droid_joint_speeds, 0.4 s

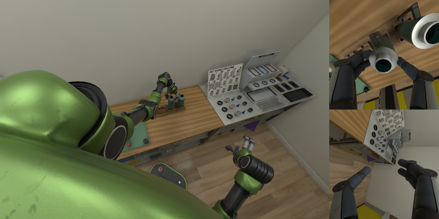R joints 5 -21 143 0 -100 1, 460 -254 383, 89 -9 -45, 45 -4 89, 62, tips 0 -40 146, 12 39 147, -12 39 147. L joints 15 37 49 40 -89 85, 674 304 198, 0 0 -100, 20 -98 0, 51, tips 0 34 145, 12 -34 147, -12 -33 147. Torso joints 816. Base. Head 31 58. Camera 94 36 1008, 46 27 -85, 51 -86 0

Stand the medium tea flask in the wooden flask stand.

[0.00, 0.00, 0.00, 0.00, 0.00, 0.00, 0.51, 0.000, 0.000, 0.000, 0.000, 0.000, 0.000, 0.000, 0.000, 0.000, -0.01, -0.01, -0.01, -0.02, 0.09, 0.06, 0.71, 0.000, 0.000, 0.000, 0.000, 0.000, 0.000, 0.000, 0.000, 0.000, 0.000, 0.000, 0.000, 0.000, 0.00, 0.00]
